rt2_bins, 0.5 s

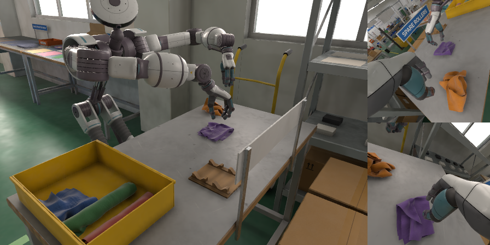R 774 85 949, -1 0 -100, 60 80 -1, 33, tips 21 32 154, 29 86 155, 6 85 155. L 636 378 1023, -1 0 -100, -77 64 0, 30, tips 22 -33 153, 30 -83 154, 6 -83 154. Base. Camera 1386 -961 1465, -56 71 -42, 78 62 1

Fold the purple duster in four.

0 129 110 119 128 127 88 207 128 132 127 128 123 127 128 126 127 128 128 128 128 128 128 191 128 128 128 128 128 128 128 128 128 128 128 128
